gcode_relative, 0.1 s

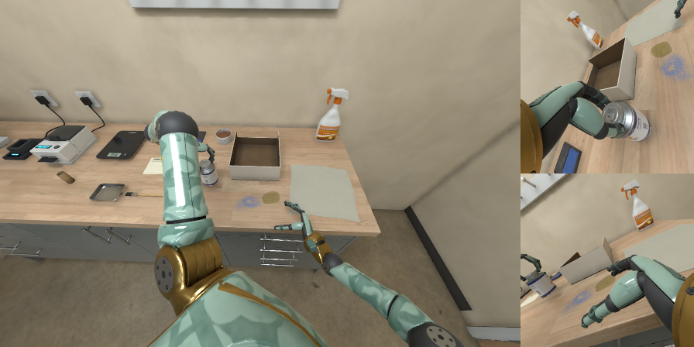R 351 217 61, -37 89 -26, 93 38 0, 81, tips 13 -10 103, 18 89 104, 3 90 105. L 264 538 130, 0 -1 -100, -100 4 0, 37, tips 15 -14 104, 17 -64 105, 3 -64 105. Camera 109 67 601, 44 47 -76, 73 -68 0

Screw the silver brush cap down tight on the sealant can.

T1 G91 G1 X0.5 Y-1.0 Z0.1
T2 G91 G1 X5.1 Y-19.6 Z-0.2 A0.0 B0.1 C0.4 S22.5
